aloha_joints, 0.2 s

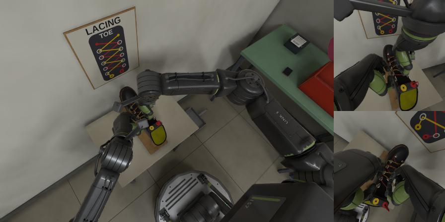R joints 94 8 -87 69 82 -94 64, 519 4 196, -47 -3 -88, 88 -9 -46, 0, tips 18 40 105, 20 51 107, 7 44 66, -10 42 58, -22 41 53. L joints 65 40 -59 111 57 -66 79, 516 49 206, -4 -59 -81, -100 -2 7, 5, tips 17 -32 106, 18 -62 108, 6 -43 74, -10 -40 66, -21 -39 60. Torso joints 231. Base. Camera 314 154 800, 27 -34 -90, -62 -78 11
[1.130, 0.705, -1.038, 1.933, 0.997, -1.154, 1.371, 0.05, 0.017, -0.032, 0.106, 0.018, -0.062, 0.108, 0.006, -0.043, 0.074, -0.010, -0.040, 0.066, -0.021, -0.039, 0.060, 1.634, 0.139, -1.512, 1.203, 1.429, -1.640, 1.112, 0.00, 0.018, 0.040, 0.105, 0.020, 0.051, 0.107, 0.007, 0.044, 0.066, -0.010, 0.042, 0.058, -0.022, 0.041, 0.053, 0.231, 0.000, 0.000, 0.000]

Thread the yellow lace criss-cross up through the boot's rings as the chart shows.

[1.228, 0.626, -1.099, 1.896, 0.975, -1.313, 1.340, 0.06, 0.018, -0.032, 0.106, 0.018, -0.062, 0.108, 0.006, -0.043, 0.075, -0.010, -0.040, 0.065, -0.021, -0.040, 0.059, 1.636, 0.070, -1.501, 1.042, 1.494, -1.717, 1.007, 0.00, 0.018, 0.045, 0.103, 0.020, 0.046, 0.105, 0.007, 0.045, 0.064, -0.010, 0.043, 0.057, -0.021, 0.042, 0.051, 0.231, 0.000, 0.000, 0.000]
